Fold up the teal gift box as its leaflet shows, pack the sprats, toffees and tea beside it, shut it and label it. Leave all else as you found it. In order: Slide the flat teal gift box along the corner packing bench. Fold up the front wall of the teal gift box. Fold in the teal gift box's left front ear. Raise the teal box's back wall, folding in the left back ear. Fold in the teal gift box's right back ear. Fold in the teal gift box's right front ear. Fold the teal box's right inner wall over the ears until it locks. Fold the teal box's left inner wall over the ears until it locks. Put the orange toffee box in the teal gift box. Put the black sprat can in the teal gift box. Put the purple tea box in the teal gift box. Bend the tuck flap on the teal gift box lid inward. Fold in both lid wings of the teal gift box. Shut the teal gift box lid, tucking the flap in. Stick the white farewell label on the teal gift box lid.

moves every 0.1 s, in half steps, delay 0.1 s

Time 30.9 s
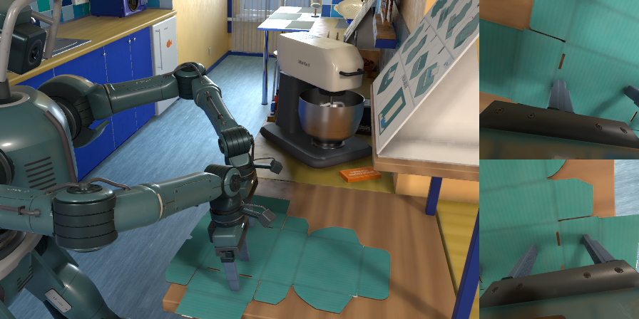C525 R499662454517598496479500402089e443594399 L505662501518598496478500402000e465592569

R495516491 L491512495
R493516489 L484512494
R493516486 L475512492
R491516485 L470512493
R491518485 L471510494
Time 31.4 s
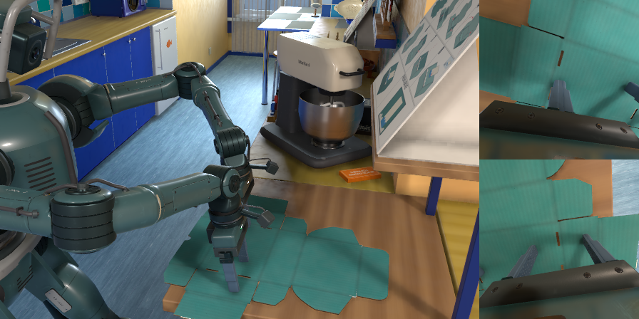C525 R498662453517598496479500402089e442594398 L503662500518598496478500403000e465591570

R491518485 L474508497
R493522489 L481494498
R496528492 L484476500
R498534493 L472458500496500502500e488476518
R498538493 L449452502492500501500e480472530
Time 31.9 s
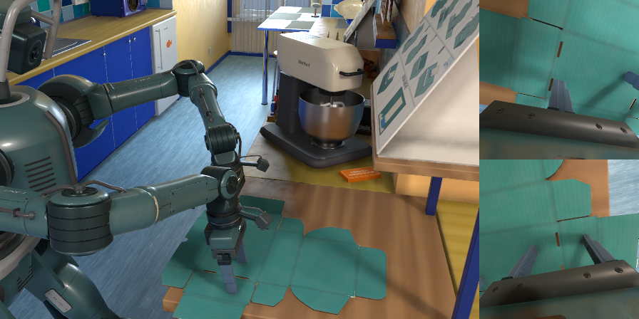C525 R497662452518598496479500402089e442594396 L497658500517598496478500403000e464590571

R498540493 L427452504490502500500
R498542493 L420456506490502500500
L431464505492502501500
L452474502493502502500
L474488500
